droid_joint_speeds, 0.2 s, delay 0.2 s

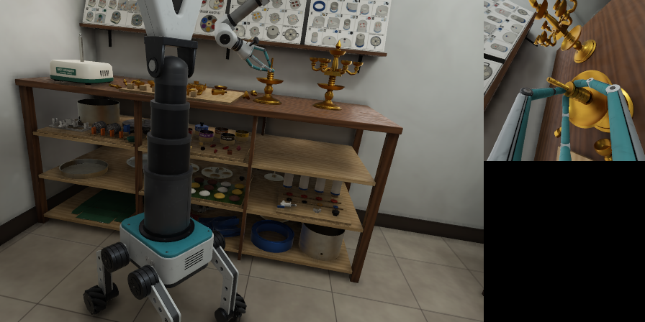R joints 24 109 -62 127 -137 105 143, 111 -699 970, -34 -85 -41, 6 42 -91, 18, tips 0 -2 197, 25 14 199, -12 10 197. Torso joints 372. Base. Camera -781 608 1016, 58 -75 -33, -77 -63 10

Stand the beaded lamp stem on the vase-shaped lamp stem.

[0.00, 0.00, -0.01, 0.00, 0.00, 0.00, 0.01, 0.93, -0.010, -0.043, 0.014, 0.183, 0.085, 0.077, -0.112, 0.018, 0.039, 0.000, 0.000, 0.000, 0.00]
